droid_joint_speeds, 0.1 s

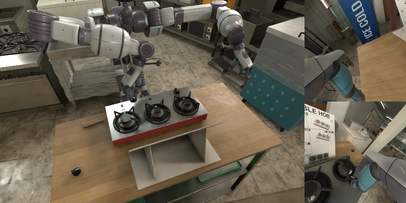R joints 147 30 -114 119 -96 104 -33, 642 -118 178, 4 -4 -100, 43 -90 5, 0, tips 22 43 152, 24 71 154, 9 55 79. L joints 149 84 -116 111 68 -64 47, 688 525 159, 0 0 -100, -97 -25 0, 68, tips 22 2 153, 21 -118 154, 9 -54 93. Torso joints 403. Base. Camera 1336 -237 817, -68 22 -70, 33 94 -2

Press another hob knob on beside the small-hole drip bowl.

[0.04, -0.65, -0.12, -0.32, 0.84, -0.04, 1.06, 1.00, 0.000, 0.000, 0.000, 0.000, 0.000, 0.000, 0.000, 0.000, 0.000, 0.00, -0.01, 0.00, 0.00, 0.00, -0.01, 0.01, 0.43, 0.000, 0.000, 0.000, 0.000, 0.000, 0.000, 0.000, 0.000, 0.000, -0.001, 0.000, 0.000, 0.00]
